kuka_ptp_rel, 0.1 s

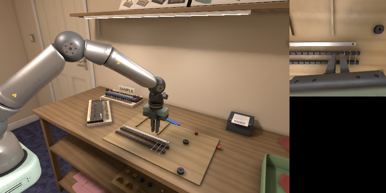R joints 36 46 1 79 -1 56 -40, 543 -354 880, 0 0 -100, 10 -100 0, 11. Torso joints 487. Base. Camera -67 -711 1343, 76 52 -38, 57 -82 0

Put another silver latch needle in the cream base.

PTP_REL {A1 0.21, A2 0.99, A3 -0.16, A4 -0.02, A5 0.39, A6 -1.20, A7 0.63}
